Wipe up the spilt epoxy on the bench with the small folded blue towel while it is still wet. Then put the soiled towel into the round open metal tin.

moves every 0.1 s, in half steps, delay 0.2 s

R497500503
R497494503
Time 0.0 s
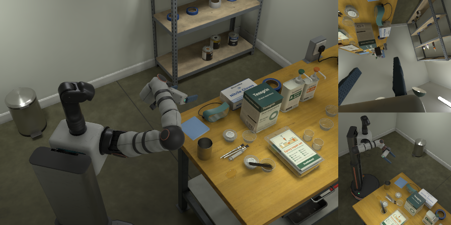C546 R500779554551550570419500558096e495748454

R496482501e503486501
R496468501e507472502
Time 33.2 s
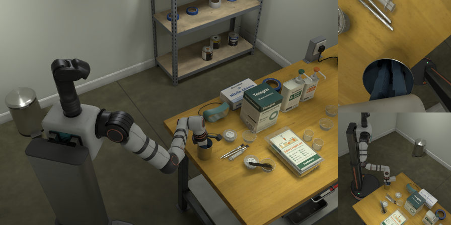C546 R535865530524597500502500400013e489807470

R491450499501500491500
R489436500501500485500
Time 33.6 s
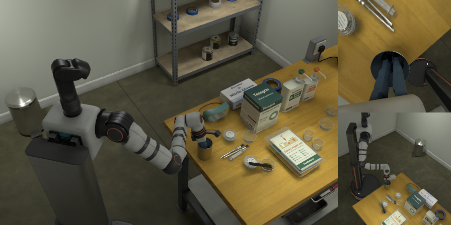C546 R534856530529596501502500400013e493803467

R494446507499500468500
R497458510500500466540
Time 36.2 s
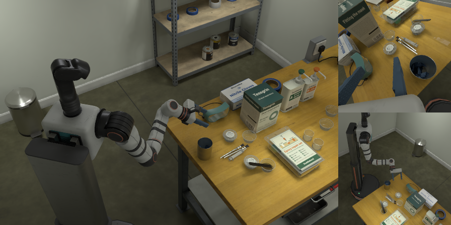C546 R537836550582557502502500400085e466820489

hold
hold
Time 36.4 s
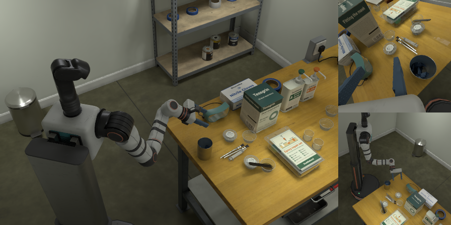C546 R537836550582557502502500400085e466820489

hold
hold
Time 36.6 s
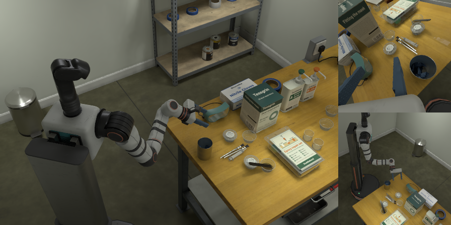C546 R537836550582557502502500400085e466820489

done
